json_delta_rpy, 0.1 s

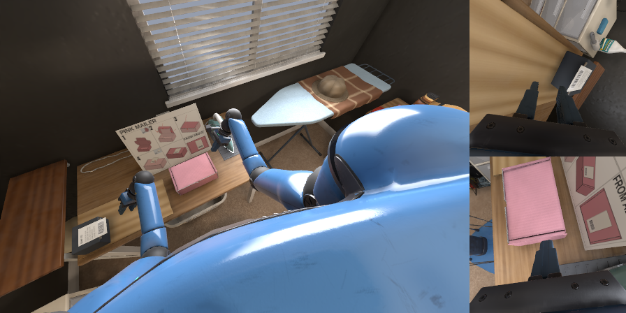R 570 -140 144, -1 54 -84, 100 2 0, 0. L 470 358 93, -8 71 -70, -25 66 71, 34. Base. Camera 91 -30 861, 46 -23 -86, -44 -90 0

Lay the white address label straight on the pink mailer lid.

{"left": {"position": {"x": -7.0, "y": 14.1, "z": -0.9}, "rotation": {"roll": 3.3, "pitch": 2.0, "yaw": -2.3}}}
